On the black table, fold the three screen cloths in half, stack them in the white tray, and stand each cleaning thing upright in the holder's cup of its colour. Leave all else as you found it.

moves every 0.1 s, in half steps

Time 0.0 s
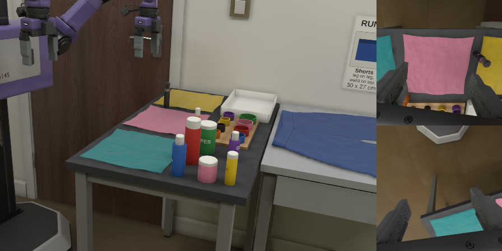C520 R391573567500600500546500589094e323521517 L467573621500600500546500589094e418520688

hold
R500494500 L500494500
R500482500e500482500 L500482500e500482500
R500464500e500464500 L500464500e500464500
R500444500e500446500 L500444500e500446500
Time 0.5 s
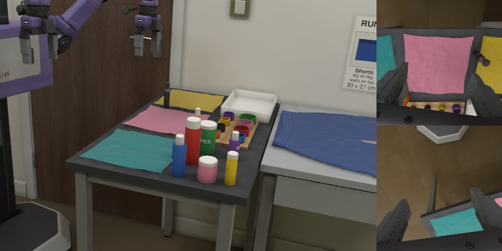C520 R391571567500600500546500589094e323520517 L467570621500600500546500589094e418518688

R500430500e498436502 L498430500e498438498
R500430500e498436504 L498430500e498436498
R500434500e498438502 L500434500e498438498
R498440500e500440500 L500440500e498440500
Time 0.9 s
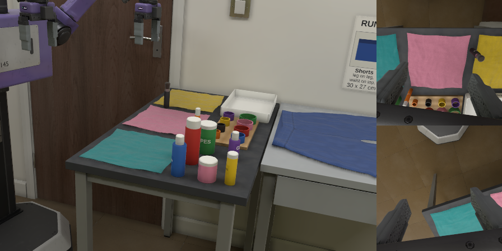C520 R391561567500600500546500589094e323510517 L467560621500600500546500589094e417509688

R500442500e500440500 L500442500e500440500
R500450500e502442496 L500450500e502442502
R500464500e502456496 L500464500e504456502
hold
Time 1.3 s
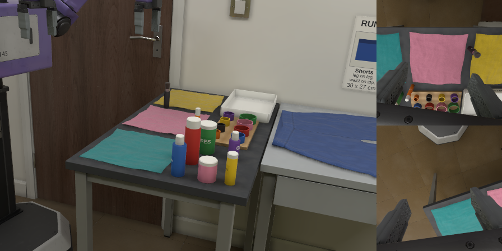C520 R391554567500600500546500589094e323501517 L467553621500600500546500589094e417500688

R500492500
hold
hold
hold
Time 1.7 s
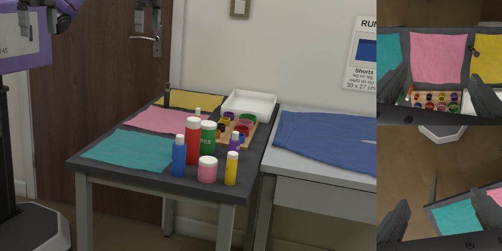C520 R391552567500600500546500589094e323500517 L467552621500600500546500589094e418499688

R496506498500494500500 L489506493500494500500
R495514493500486500493 L476514482500486500493
R491526487500474500500 L459526468500474500500
R488536481500464500496 L444536457500464500496
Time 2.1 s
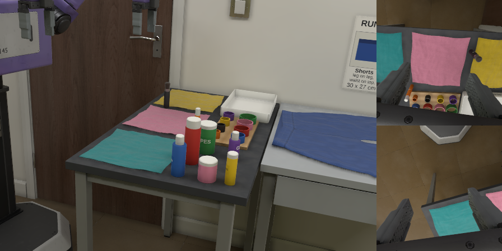C520 R390554566500600500539500592083e323501516 L464554618500600500539500592083e417498688

R486542477500456500500 L434542450500456500500
R486544477500454500496 L429546445500454500496e477476470
R486546477500454500500 L427546445500452500500e477478466
R486546477500454500495 L427548445500454500495
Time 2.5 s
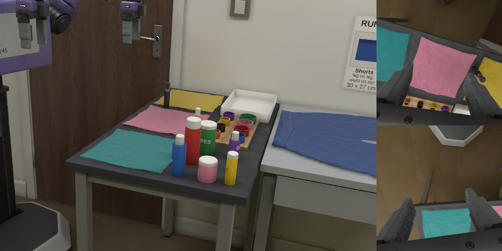C520 R388561562500600500516500599074e323507510 L453561610500600500516500599074e413494683

R486546477500454500500e495548463 L427548445500454500500
R486546477500452500496e495550465 L427546443498454500496
R484546477500452500500 L427546443498452500500
R484548477500454500495 L427548445498452500495
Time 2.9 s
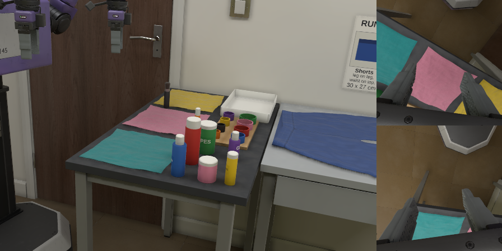C520 R386568558500600500491500600065e322514505 L442568601501600500491500600065e409491676

R484546477500454500500 L429548445500452500500
R486546479500454500496 L427548445500454502496
R486546477500452500500 L429546445500454502500
R486546477500452500496 L427548445498454502496e465492437
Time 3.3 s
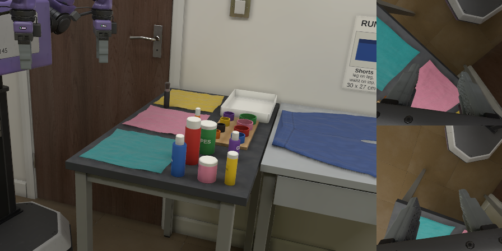C520 R384575555500600500467500594057e320521501 L431575593500600500467500594057e403489666

R486546477498452500500 L427548445498454500500e463496437
R484546478498454500495 L427548445498454500495e462498434
R484546478500454500500 L427548445500452500500e458502432
R484546478500454500500 L429546445500454500500
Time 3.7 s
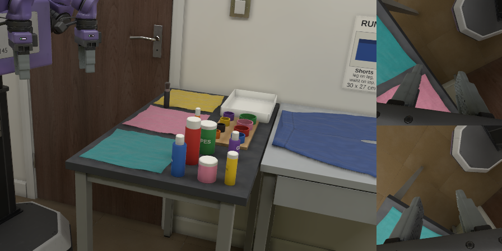C520 R381582552500600500445500584052e317527498 L420582584500600500445500584052e398488656

R488540479500460500500 L438540452500460500500
R489532483500468500500 L451532462500468500500
R495520490500480500500 L468520475498478500500
R496510496500490500497 L483510486498488500497
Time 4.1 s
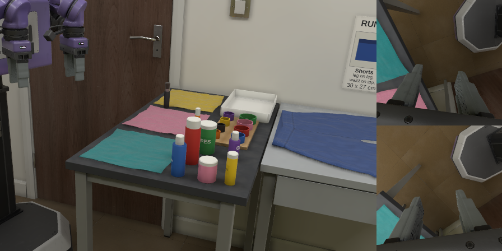C520 R380587549500600500432499573052e315532497 L413587578500600500432500573052e392489648

R500504500500496500497 L494504495498496500497
L498502500500500500497
hold
hold
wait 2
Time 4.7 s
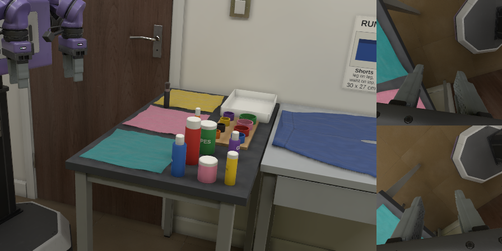C520 R380588549500600500431499573049e315532496 L413588578500600500431500573049e391489647

B500500503
B500500514
B500500529
L502500502 B500500546
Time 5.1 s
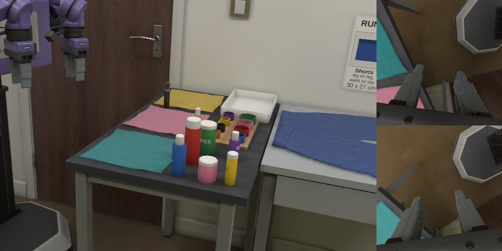C520 R383588551500600501429499570049e319532496 L414588581501600500429500570049e391489649

B500500558
B500500568
R502500502 L502498504498498500500 B500500574
B500500577
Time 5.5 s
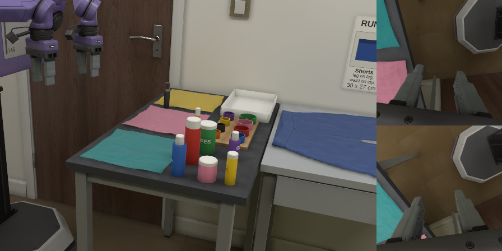C520 R396588563500600500417499556049e344532497 L422588598500600500417500556049e386489661

B500500576
B500500572
B500500565
B500500555
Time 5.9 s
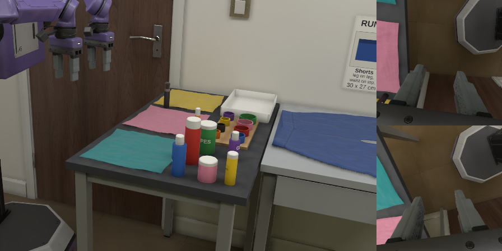C520 R409588579499600500407499538049e371532504 L426587619501600500407501537049e378489673

L498500498 B500500541
B500500526
R498498498 B501500510
L500500496 B507500501
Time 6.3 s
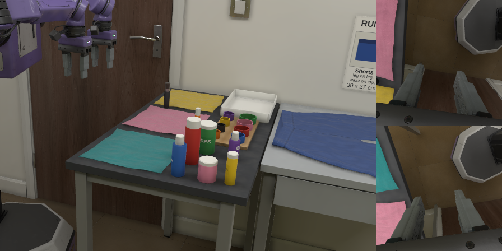C520 R413588586499600500404499530049e381532508 L427587627501600500404501529049e374489677

L500500496 B518500498
R502502498 B531500499
R508504501500500500500 L508504501500502502500 B543500500
B553500500
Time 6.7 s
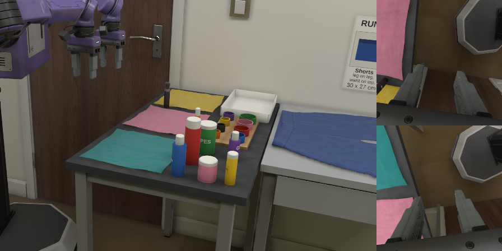C520 R423587586500600500405500530049e392532508 L437587627501600500404501529049e385489677

B561500500
B566500500
B568500500
B568500500
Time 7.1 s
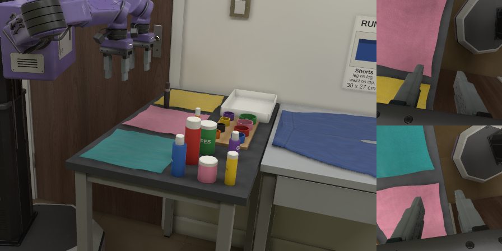C520 R449588586500600500405500530049e418532509 L464587628500600500405500530049e412489678

B566500500
B562500500
B554500499
B544500499
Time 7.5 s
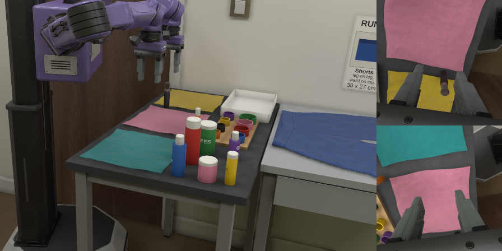C520 R475588587500600500405500530049e443532509 L490588629500600500405500530049e437489678

B533500500
B521500500
hold
hold
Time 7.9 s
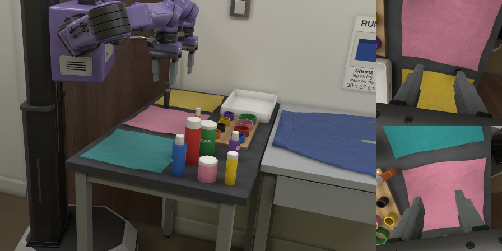C520 R485588587500600500405500530049e453532510 L500588629500600500405500530049e447489679

hold
hold
hold
R504504500 L504504500
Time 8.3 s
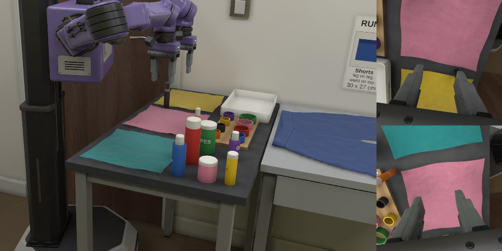C520 R484588587500600500405500530049e453532510 L498587629500600500405501530049e447489679

R500512502 L500512502e511504507
R496526504500502500500 L496526504500502500500e523510512
R493548507 L493548505e529514509
R493566509500504500500 L493568507
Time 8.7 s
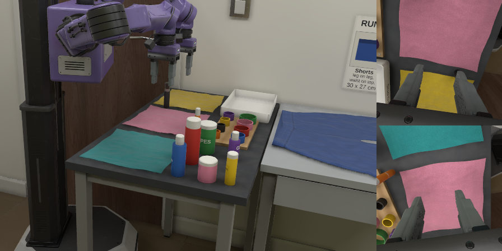C520 R484591588500600500405500531049e453533510 L498591629500600500405500531049e449490680

R495578512 L493580507500504500500
R493584509500504500500 L493586507
R493586507 L493588507500504500500
R493588505 L493588505
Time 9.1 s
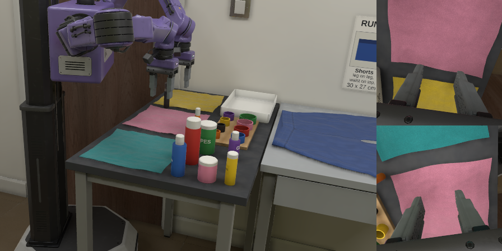C520 R483603589500600500405500532049e456537511 L497603630500600500405500532049e454494677

R497588506e522538506 L498588504
R498588504 L498588502e539540473
R500588502 L500588502e546546482
R498586500 L500586502e547548486
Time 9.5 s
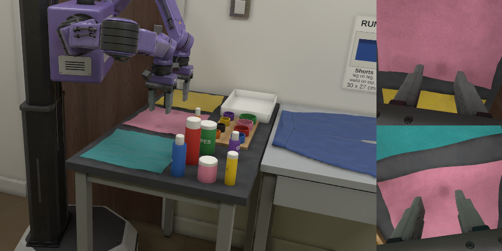C520 R483616590500600500406500533049e460542512 L497616631500600500406500533049e459499673

R500574500 L498576500e545546492
R500560500 L498560500e538538497
R500538500 L498538500
L500520500
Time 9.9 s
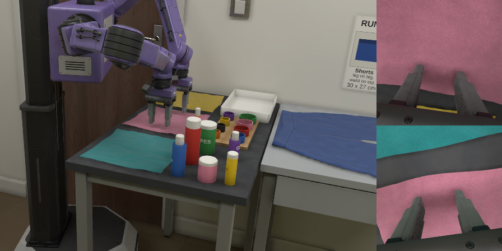C520 R483627590500600500406500533049e462547512 L497627631500600500406500533049e466506672

hold
hold
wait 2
R498502500 L498500500
R496504500 L496502500
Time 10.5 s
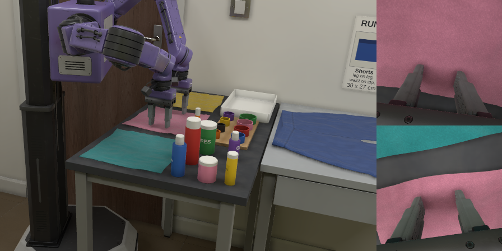C520 R483628590500600500406500533049e462547513 L497628631500600500406500533049e466506672

R494506499 L496504502
R496506500 L496506502
R498506500 L498508502
R500508500 L500508500
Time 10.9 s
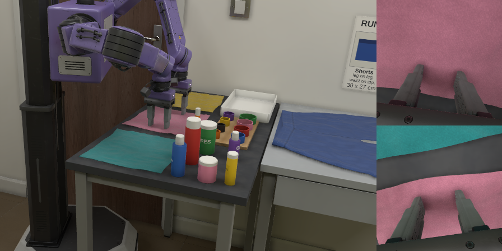C520 R482628590500600500406500533049e462548512 L496628631500600500406500533049e466506671

R500508500 L500508500
R500508500 L500506500
R500506500 L500506500
R500506500 L500506500
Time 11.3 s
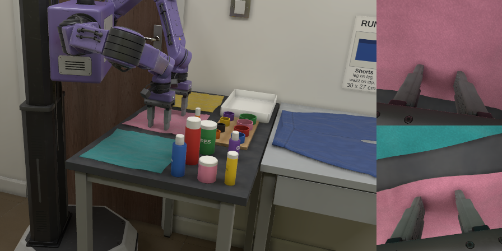C520 R482630590500600500406500533049e462548513 L496630631500600500406500533049e467507671

R500506500 L500508500
R500506500 L500508500
R500508500500500500493 L500508500500500500493
R500506500
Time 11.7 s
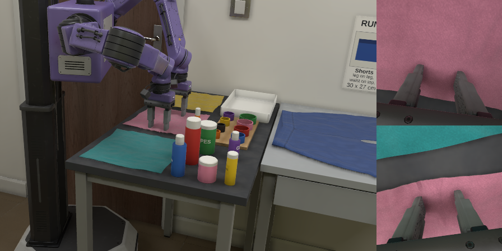C520 R482630590500600500406500533043e462548513 L496630631500600500406500533043e467507671

L500506500
hold
R500504500500500500494 L500506500500500500493
hold
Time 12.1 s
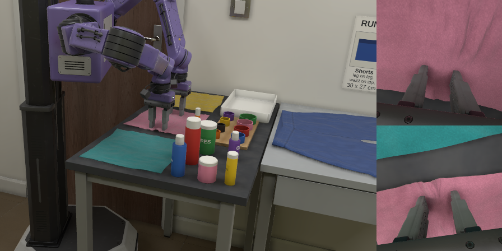C520 R482630590500600500406500533037e462548513 L496630631500600500406500533036e467507671

hold
hold
R502504500500500500493 L502504500500500500494
hold
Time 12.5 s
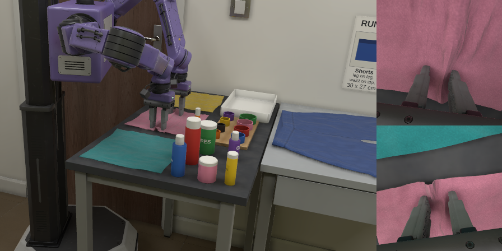C520 R482630590500600500405500533031e462548513 L496630631500600500406500533031e467507671

L502506500
hold
R502506500500500500493 L500506500500500500493
hold
hold
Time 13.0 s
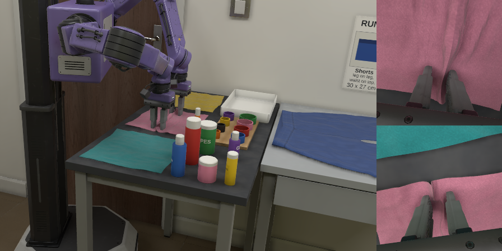C520 R482630590500600500405500533024e463548513 L496630631500600500405500533024e467507671

R502504498
R502504498500500500494 L502506500500500500493
hold
hold
hold
